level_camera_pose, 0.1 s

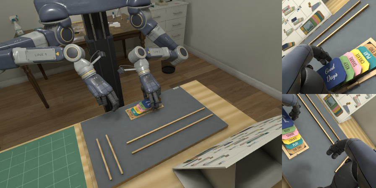R -171 455 529, 0 100 1, 78 1 -63, 73, tips 15 3 124, 24 91 125, 6 91 125, -10 40 66, -22 39 60. L 10 529 606, 7 99 -9, -44 11 89, 73, tips 15 -3 124, 23 -90 126, 6 -91 126, -10 -40 65, -22 -39 59. Base. Camera 571, -4 61 79, 100 6 0
R457614382500600501578501437073t500500500i500500500m500500500r500500500l500500500 L502632402507599491456511589073t500500500i500500500m500500500r500500500l500500500 B500500500

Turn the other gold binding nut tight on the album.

Rt500501500l501501500 L503629402507599491456511589073r500500501
